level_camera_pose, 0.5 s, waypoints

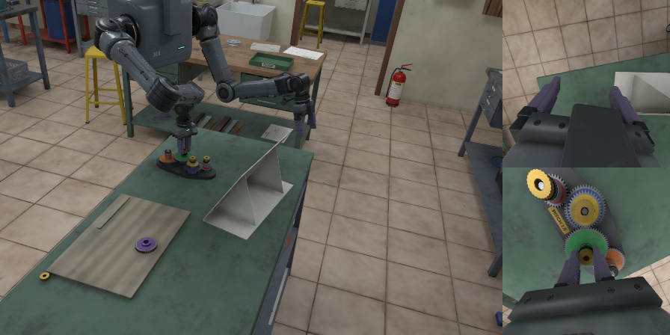R -220 942 1584, 0 100 0, -69 0 -73, 27. L 312 819 1622, 27 94 -21, -61 0 -79, 94. Base. Camera 1031, 4 54 84, 100 -8 0
R445736646500600500431500427027 L578705656527594479439500421094 B500500500

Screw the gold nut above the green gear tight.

R445736646500600500407500536000 L578705656527594480439500421094
